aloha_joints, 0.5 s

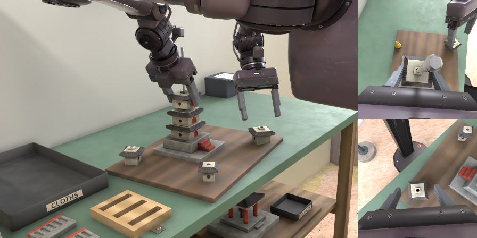R joints 105 38 -127 92 -65 40 -6, 423 -182 910, -42 26 -87, 54 84 -1, 80. L joints 99 33 -106 99 -47 9 85, 526 -2 973, 14 -48 -86, -96 -28 0, 64. Torso joints 744. Base. Camera -252 654 1249, 74 -60 -31, -64 -76 -5
[1.726, 0.577, -1.855, 1.721, -0.826, 0.159, 1.488, 0.59, 1.827, 0.670, -2.214, 1.610, -1.141, 0.698, -0.107, 0.73, 0.744, 0.000, 0.000, 0.000]

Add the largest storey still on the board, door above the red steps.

[1.711, 0.577, -1.860, 1.718, -0.816, 0.149, 1.479, 0.53, 1.826, 0.669, -2.214, 1.609, -1.140, 0.698, -0.107, 0.73, 0.744, 0.000, 0.000, 0.000]
